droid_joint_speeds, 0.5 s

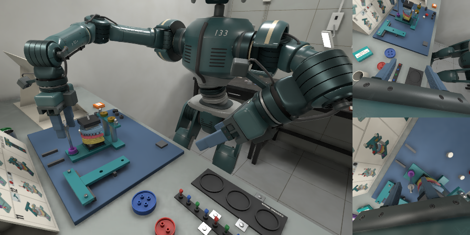R joints 100 25 -110 65 -75 80 -95, 584 -182 969, 0 0 -100, -74 -67 0, 52. L joints 70 66 -63 101 121 -75 120, 449 216 1042, 0 -70 -71, -100 0 0, 76. Torso joints 407. Base. Camera 759 342 1249, -72 -52 -46, -60 80 3

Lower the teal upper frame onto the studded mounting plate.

[0.03, -0.35, 0.09, -0.26, 0.06, 0.12, -0.56, 0.53, 0.00, 0.00, 0.00, 0.00, 0.00, 0.00, 0.00, 0.31, 0.001, 0.000, 0.000, 0.000]
